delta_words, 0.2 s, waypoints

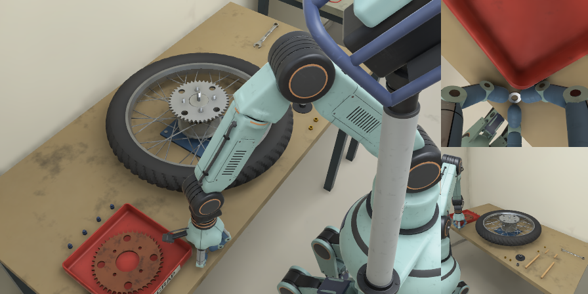R -45 1084 596, -1 100 0, 19 0 98, 17, tips 0 -17 132, 14 9 132, -14 8 132. Base. Camera 1083, -1 75 66, 100 1 0

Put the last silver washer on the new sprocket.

R down 2 tipaway 0 close 8t500504500i496497500m504498500 B500500500
